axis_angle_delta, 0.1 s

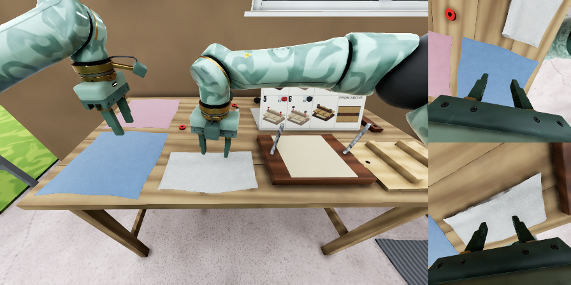R 538 -21 71, 0 0 -100, -24 -97 1, 54. L 583 226 140, 0 0 -100, -100 3 0, 49. Base. Head -3 41. Camera 247 -4 360, 75 -4 -66, -5 -100 0

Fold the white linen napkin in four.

right position: -0.5 0.8 -1.7; rotation: 0.00 0.01 1.00 7.0
left position: 0.0 0.0 0.0
base: 0.0 0.0 0.0
